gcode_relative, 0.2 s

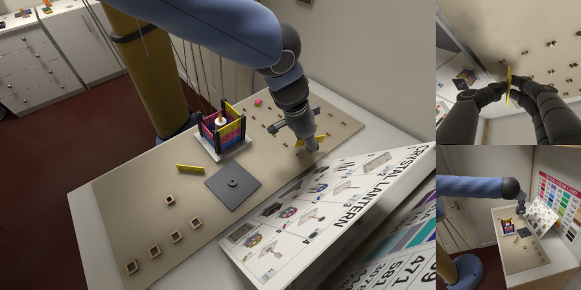R 902 -211 957, 25 37 -89, -73 68 8, 0, tips 0 -11 176, 15 9 178, -15 10 177. Base. Camera 952 -676 1472, -41 45 -79, 80 60 -7

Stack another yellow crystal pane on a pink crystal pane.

G91 G1 X-24.5 Y-8.3 Z25.4 A0.0 B-0.2 C2.0 S0.0
